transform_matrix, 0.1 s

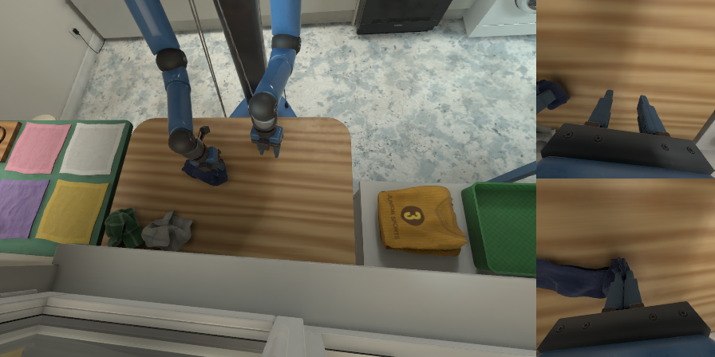R 499 -35 198, -3 21 -98, -12 97 21, 6. L 461 162 260, 13 -2 -99, 17 99 0, 44. Base. Camera 812 276 1028, -31 -14 -94, -8 99 -12
right matrix: -0.993 -0.118 -0.029 0.499 -0.121 0.970 0.209 -0.035 0.003 0.211 -0.978 0.198; gripper: 0.006
left matrix: -0.976 0.170 0.135 0.461 0.168 0.986 -0.021 0.162 -0.137 0.002 -0.991 0.260; gripper: 0.044
base: 0.000 0.000 0.000

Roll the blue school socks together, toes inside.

right matrix: -0.990 -0.135 -0.031 0.499 -0.139 0.962 0.235 -0.029 -0.002 0.237 -0.972 0.193; gripper: 0.003
